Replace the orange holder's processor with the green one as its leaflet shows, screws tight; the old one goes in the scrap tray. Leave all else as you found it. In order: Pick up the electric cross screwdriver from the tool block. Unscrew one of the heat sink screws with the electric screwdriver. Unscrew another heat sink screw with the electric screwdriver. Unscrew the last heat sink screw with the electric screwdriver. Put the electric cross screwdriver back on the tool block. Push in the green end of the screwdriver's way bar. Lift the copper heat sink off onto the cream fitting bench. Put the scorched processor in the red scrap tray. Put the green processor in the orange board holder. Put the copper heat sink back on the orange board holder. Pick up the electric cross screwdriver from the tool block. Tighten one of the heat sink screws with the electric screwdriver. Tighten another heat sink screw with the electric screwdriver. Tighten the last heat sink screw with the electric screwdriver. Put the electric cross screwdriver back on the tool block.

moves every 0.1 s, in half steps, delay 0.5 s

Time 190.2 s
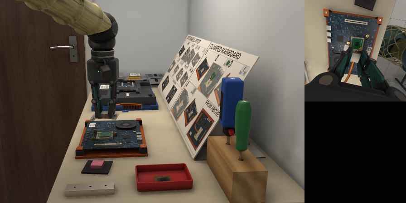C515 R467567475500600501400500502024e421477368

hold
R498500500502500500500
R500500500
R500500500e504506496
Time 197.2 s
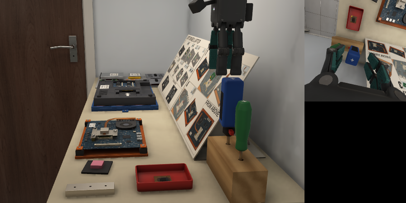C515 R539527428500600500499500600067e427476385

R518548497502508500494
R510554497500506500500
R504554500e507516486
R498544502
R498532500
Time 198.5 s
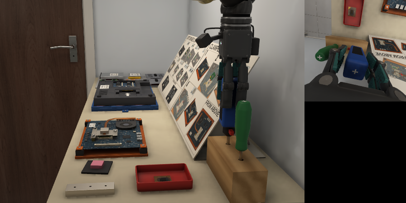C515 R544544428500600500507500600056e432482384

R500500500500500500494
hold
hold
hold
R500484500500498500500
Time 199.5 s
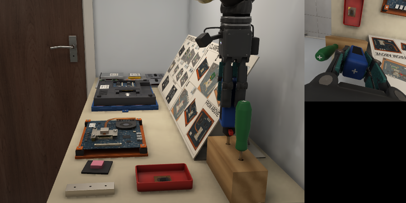C515 R544544428500600501506499600042e432482384

R467436516500496500500
R436460531500496500500
R412476536e438446465
R402490541500496500500e434448459
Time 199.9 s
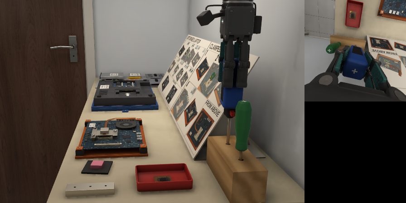C515 R544528428500600500504500600042e431479388

R400498541e436452465
R400500543e437458471
R400498543502498502500e441462475
R400498543500496502500e443464479
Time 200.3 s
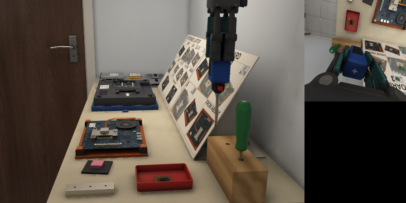C515 R532518433501600500502500600042e422470385

R400498543500496502500e443466481
R400500543e445468485
R400498543502498502500e447470487
R400498543502496502500e446472489
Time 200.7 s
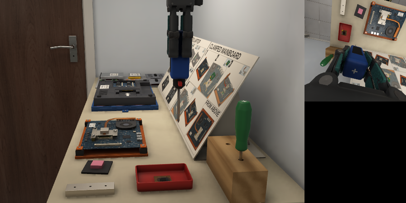C515 R510519442501600500500500600042e408460378

R402498543500496500500e448474493
R404500543e452478496
R412508538500498502500
R426520532
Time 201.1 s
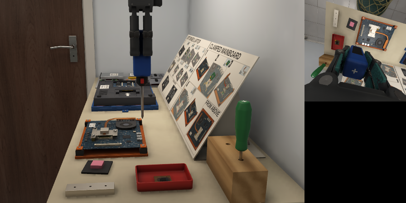C515 R488519451500600500497500600042e395453375

R449532523
R471538513
R488538505e510506493
R496534502e512508493
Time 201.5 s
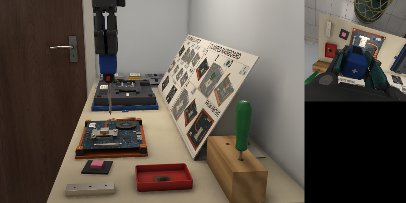C515 R468520459501600500495500600042e385447374

R498518500500498500500
R498504502
hold
hold
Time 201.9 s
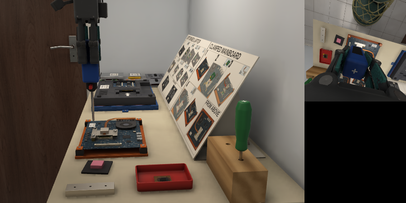C515 R460528462500600500495500600042e383446374

R500510500
R500520500498502502500
R500522500
R500518502
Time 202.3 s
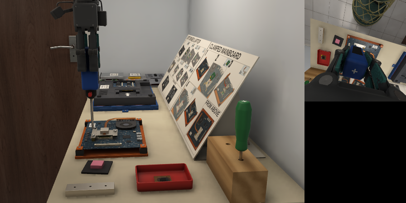C515 R460530463500600500494500600042e384447373

R500516500
R500514500
R500514500
hold
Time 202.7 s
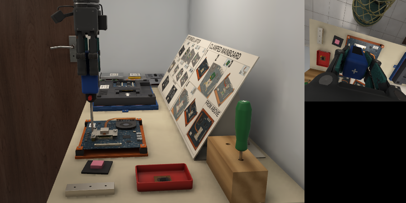C515 R460534463499600499495501600042e385447374

hold
hold
R500516500
hold
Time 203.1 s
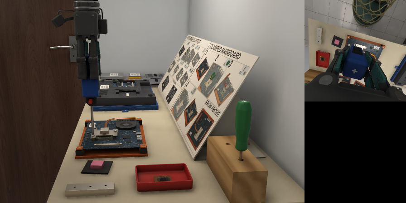C515 R460535463500600499495501600042e385447375

hold
hold
hold
R500516500
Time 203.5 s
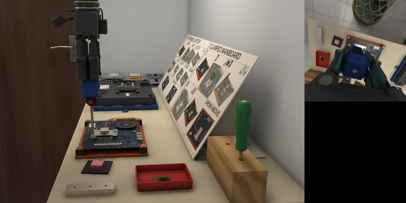C515 R460535463500600499495501600042e385447375

hold
hold
R500518500
hold
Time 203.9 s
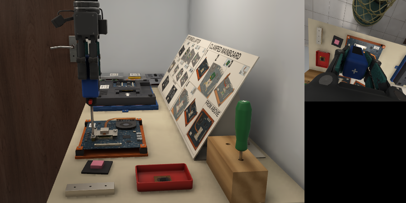C515 R460535463500600499495501600042e385447375

hold
hold
hold
hold
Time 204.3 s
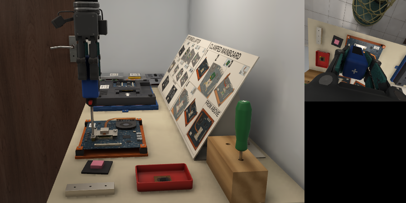C515 R460536463500600499495501600042e385447375

hold
hold
hold
hold
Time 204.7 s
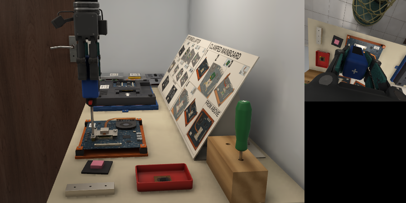C515 R460536463500600499495501600042e385447375

R500514500
hold
hold
hold
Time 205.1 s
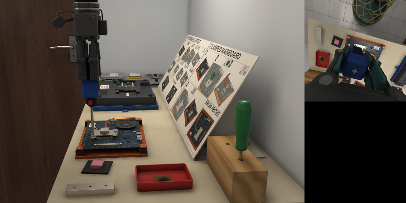C515 R460536463500600499495501600042e385447375

hold
hold
hold
hold
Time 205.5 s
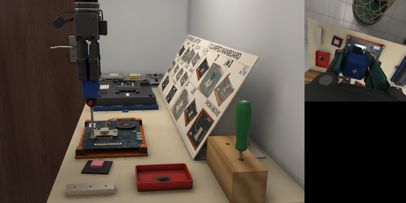C515 R460536463500600499494501600042e385447375

hold
hold
hold
hold
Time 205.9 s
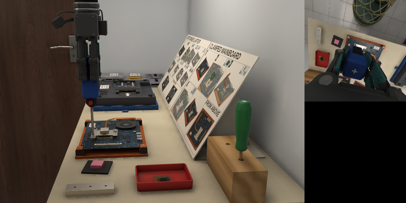C515 R460536463500600499494501600042e385447374

hold
R500506500500502502500
R500498500
R500494500500500502500
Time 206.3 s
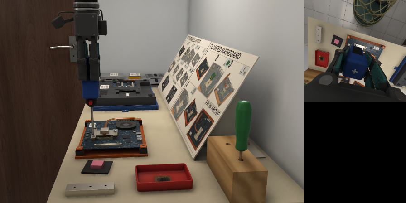C515 R460536463500600499493501600042e385447374

R500490502500498500500
R498478502e500500496
R498466504
R499472516
R498480534
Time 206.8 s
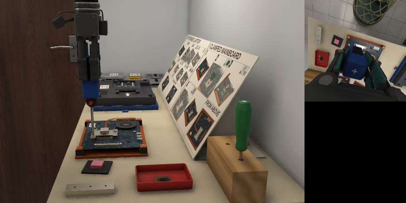C515 R460536462500600499492501600042e385448374

R497490552498502500500
R497498560500504500500e516492547
R497502554500504500500e516496539
R498502538
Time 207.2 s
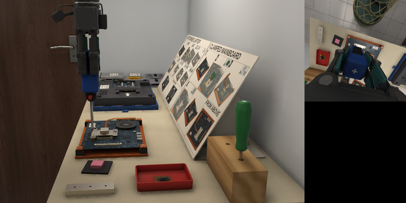C515 R460531464500600499492501600042e385447375

R497498520
hold
hold
R500500500
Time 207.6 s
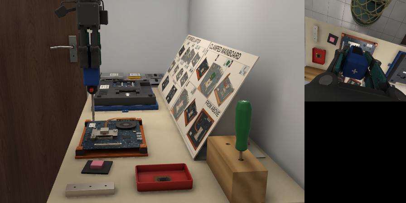C515 R459530475500600498494502600042e387445384

hold
hold
R500510500
R500522502
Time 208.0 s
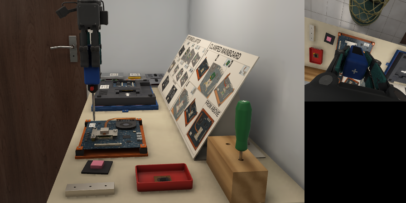C515 R459530478500600499494501600042e388445386

R500522502
R498518500
R498516500
R500514500
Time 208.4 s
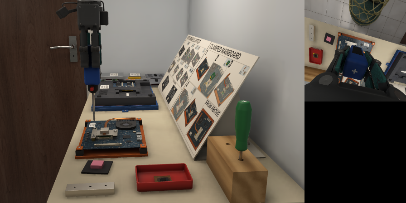C515 R459531478500600499494501600042e388445386

R500514500
hold
R500516500
hold
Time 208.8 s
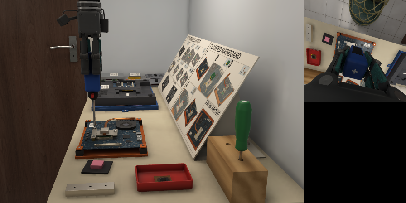C515 R458535478500600499494501600042e389445387

hold
hold
hold
R500516500
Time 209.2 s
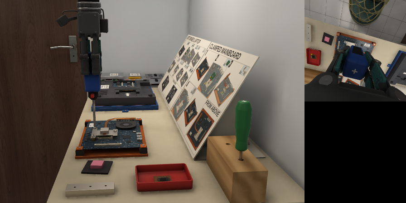C515 R458535478500600499494501600042e389445387

hold
R500518500
hold
hold
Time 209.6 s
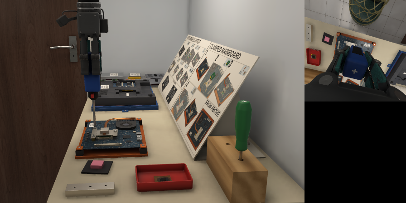C515 R458535478500600499494501600042e389445387

hold
hold
hold
hold
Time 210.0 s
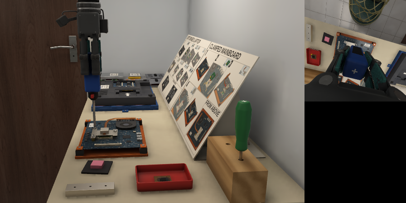C515 R458536478500600498494502600042e389445387

hold
hold
hold
hold
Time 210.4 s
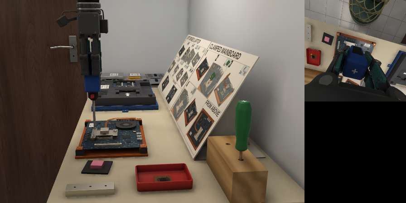C515 R458536478500600498494502600042e389445387

hold
hold
hold
hold
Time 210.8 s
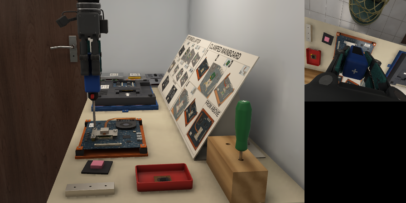C515 R458536478500600498494502600042e389445387

hold
hold
hold
R500514500
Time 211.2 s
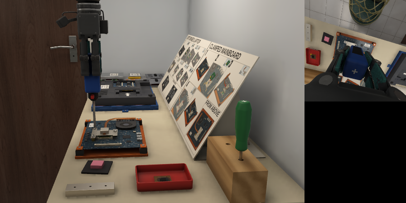C515 R458536478500600499494501600042e389445387

R500514500500504502500
hold
hold
hold
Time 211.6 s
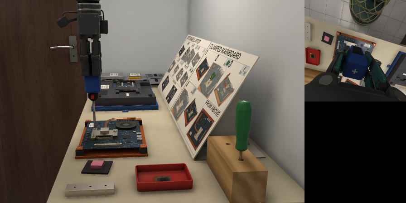C515 R458536478500600499492501600042e389445387

R500506500
R500500500500502502500
R500496500500500502500
R500490500500498502500e506504492
R500478500
R502464498
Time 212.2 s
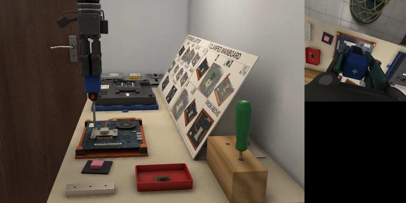C515 R459536478500600499492501600042e389445387

R516470493
R535482486
R551492479500502500500e522514495
R557498475500504500500e526518493
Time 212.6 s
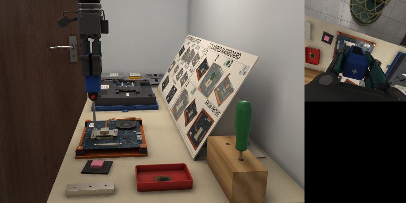C515 R459534478499600499491501600042e390446386

R551502477e522514497
R539502484500502498500e516510499
R520500491
hold
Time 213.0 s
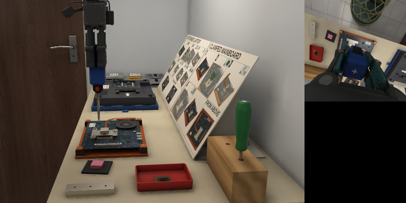C515 R466530475499600499492501600042e392447385

hold
hold
R500510502
R500522502500502500500
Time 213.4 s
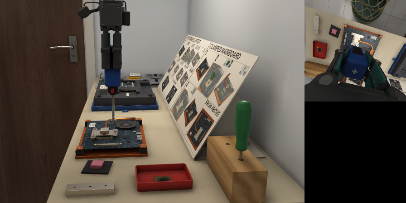C515 R474531471499600499494501600042e396450385

R498524502
R498518500
R500514500
R500514500
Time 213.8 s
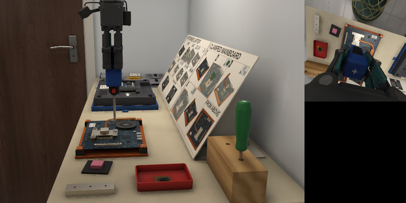C515 R474531471499600499494501600042e396449385

R500514500
hold
hold
R500516500
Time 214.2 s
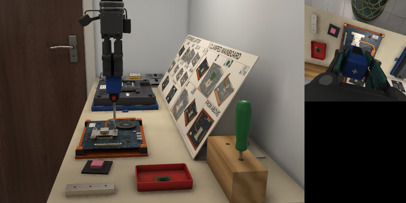C515 R474535472500600499495501600042e396450385

hold
hold
hold
hold
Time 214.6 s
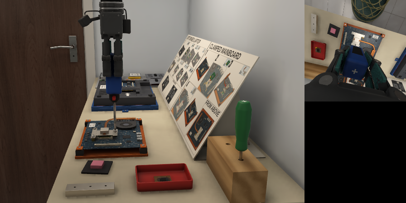C515 R474535472500600499495501600042e396450386

R500516500
hold
hold
R500516500
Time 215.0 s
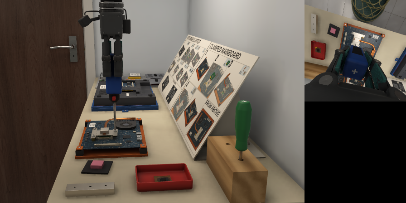C515 R474536472500600499495501600042e396450386

R500518500
hold
hold
hold
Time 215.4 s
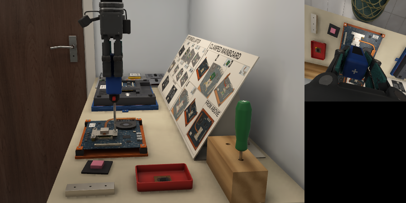C515 R474536472500600499495501600042e396450386

hold
hold
hold
hold
